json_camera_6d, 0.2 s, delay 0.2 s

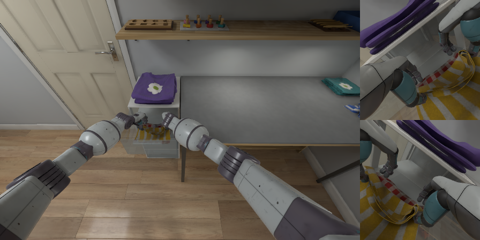R -99 38 1080, -3 56 83, -14 -82 55, 38, tips 21 29 153, 30 87 155, 6 87 155. L -278 40 1080, 3 57 82, -21 81 -55, 39, tips 21 -28 153, 30 -87 155, 6 -88 155. Base. Head 0 49. Camera 1493, 0 -66 -75
{"right": {"position": [-0.099, 0.038, 1.080], "rotation": [-0.990, 0.099, -0.099, -0.138, -0.823, 0.551], "gripper": 0.038, "thumb": [0.021, 0.029, 0.153], "index": [0.030, 0.087, 0.155], "middle": [0.006, 0.087, 0.155]}, "left": {"position": [-0.278, 0.040, 1.080], "rotation": [0.977, 0.155, -0.144, -0.209, 0.810, -0.548], "gripper": 0.039, "thumb": [0.021, -0.028, 0.153], "index": [0.030, -0.087, 0.155], "middle": [0.006, -0.088, 0.155]}, "base": [0.000, 0.000, 0.000], "head": [-0.001, 0.850]}

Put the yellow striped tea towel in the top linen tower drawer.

{"right": {"position": [-0.099, 0.032, 1.085], "rotation": [-0.990, 0.104, -0.095, -0.138, -0.844, 0.518], "gripper": 0.038, "thumb": [0.021, 0.029, 0.153], "index": [0.030, 0.087, 0.155], "middle": [0.006, 0.088, 0.155]}, "left": {"position": [-0.278, 0.034, 1.084], "rotation": [0.977, 0.153, -0.146, -0.208, 0.828, -0.521], "gripper": 0.039, "thumb": [0.021, -0.028, 0.153], "index": [0.030, -0.088, 0.155], "middle": [0.006, -0.088, 0.154]}, "base": [0.000, 0.000, 0.000], "head": [0.000, 0.848]}
